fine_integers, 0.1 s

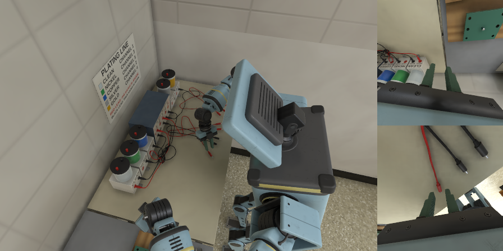R 337 -196 51, -30 30 -90, -71 -70 0, 26. L 496 302 221, 40 -14 -90, 34 94 0, 26. Base. Camera 265 535 1109, 17 -62 -77, -96 -27 1
33685,-19627,5121,-26892,11226,6064,2574,49585,30163,22123,4632,26661,-1038,2573,0,0,0

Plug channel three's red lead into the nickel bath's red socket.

33483,-19329,4322,-26874,11249,6059,2574,49591,30178,22129,4631,26661,-1039,2573,-6,2,0
